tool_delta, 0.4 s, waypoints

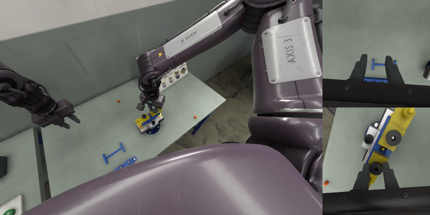R -39 496 305, 1 100 0, -93 1 38, 24. L -401 448 203, 0 100 0, 80 0 60, 34. Base. Camera 678, 0 84 54, 100 0 0

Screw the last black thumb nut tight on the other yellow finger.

R500499501500500535476 L500500500500500500500 B500500500
